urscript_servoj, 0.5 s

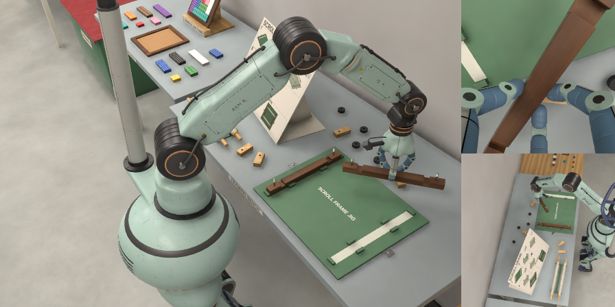R joints 20 44 83 0 49 -59, 540 -203 87, -2 -2 -100, 78 62 -3, 24, tips 0 -25 147, 14 10 145, -15 10 145. Torso joints 314. Base. Camera -274 -829 1047, 33 67 -66, 86 -51 -10
servoj([0.3455, 0.7729, 1.4500, 0.0080, 0.8561, -1.0219])
rq_move(213)
set_thumb([0.000, -0.025, 0.147])
set_index([0.014, 0.010, 0.145])
set_middle([-0.015, 0.010, 0.145])
set_torso([0.314])
set_base([0.000, 0.000, 0.0000])

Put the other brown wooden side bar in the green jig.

servoj([0.5480, 0.6115, 1.8242, -0.0324, 0.6157, -1.9531])
rq_move(240)
set_thumb([0.000, -0.009, 0.140])
set_index([0.012, -0.001, 0.141])
set_middle([-0.013, 0.000, 0.142])
